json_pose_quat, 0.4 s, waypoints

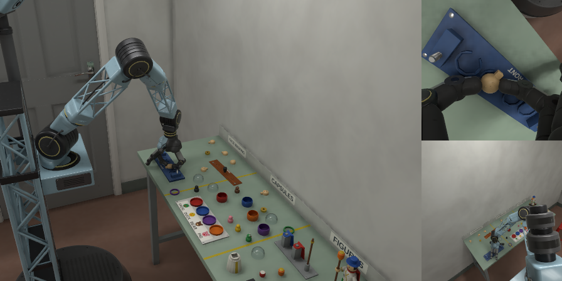R 561 51 24, -3 3 -100, -66 75 4, 22, tips 0 -26 158, 30 108 169, 0 19 160, -30 111 168. Base. Camera 14 -1658 1138, 36 80 -47, 92 -40 2
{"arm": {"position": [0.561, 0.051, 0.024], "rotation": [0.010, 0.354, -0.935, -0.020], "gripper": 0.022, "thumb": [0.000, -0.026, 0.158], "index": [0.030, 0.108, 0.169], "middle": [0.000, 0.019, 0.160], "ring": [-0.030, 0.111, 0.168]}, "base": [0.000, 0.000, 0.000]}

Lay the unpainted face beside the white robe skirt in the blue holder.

{"arm": {"position": [0.562, 0.051, 0.019], "gripper": 0.007, "thumb": [0.000, -0.024, 0.157], "index": [0.030, 0.109, 0.169], "middle": [0.000, 0.017, 0.159], "ring": [-0.030, 0.116, 0.164]}}
